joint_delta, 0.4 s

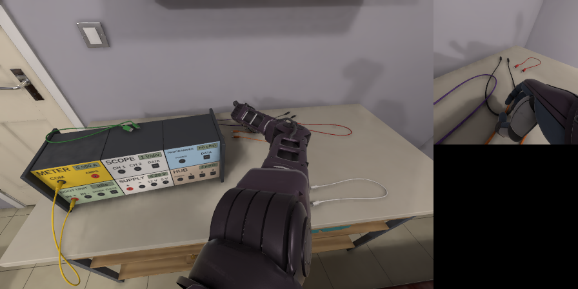R joints -25 70 19 60 32 -72 129, 209 -752 822, 24 -32 -92, -81 -59 0, 9, tips 15 24 90, 15 55 91, 5 36 62, -8 33 56, -18 33 50. Torso joints 643. Base. Head -65 44. Camera 83 -78 1368, 30 -64 -70, -91 -42 0

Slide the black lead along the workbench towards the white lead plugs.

R687479354379468539476499t500500501i500500500m500500499r500500500l500500500 B500500500
